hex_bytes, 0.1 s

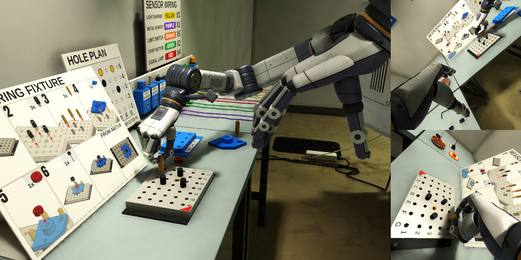R -91 368 806, -5 100 -4, -60 -6 -80, 3, tips 17 33 106, 18 58 108, 7 45 63, -10 43 56, -22 42 51. L 143 163 417, 0 100 0, 91 0 -42, 96, tips 15 12 123, 21 -106 124, 4 -106 125, -13 -107 122, -28 -104 102. Base. Camera 415, 0 33 94, 100 1 0

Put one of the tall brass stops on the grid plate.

800800814800800800FFF800800800800800800800800800800800800800800800800800800800800800000800800800800800800800800800800800800800800800800800800
